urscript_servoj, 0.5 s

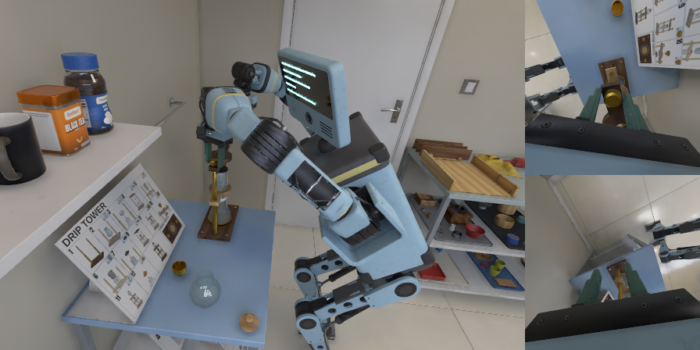R joints 166 48 -99 95 -60 109 -27, 478 -277 351, 0 -1 -100, -97 22 0, 41. L joints 167 12 -109 78 131 -91 122, 520 44 321, 1 -1 -100, 89 -46 1, 39. Torso joints 272. Base. Camera 324 891 754, 4 -88 -48, -99 -8 7
servoj([2.9027, 0.8332, -1.7255, 1.6576, -1.0546, 1.9049, -0.4714]) # right
rq_move(159) # right
servoj([2.9166, 0.2175, -1.9076, 1.3574, 2.2856, -1.5874, 2.1236]) # left
rq_move(165) # left
set_torso([0.272])
set_base([0.000, 0.000, 0.0000])

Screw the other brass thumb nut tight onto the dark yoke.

servoj([2.9039, 0.8329, -1.7250, 1.6586, -1.0537, 1.9051, -0.4701]) # right
servoj([2.9059, 0.2177, -1.8896, 1.3538, 2.2707, -1.6041, 2.5602]) # left
rq_move(218) # left
set_base([0.000, 0.000, -0.0001])
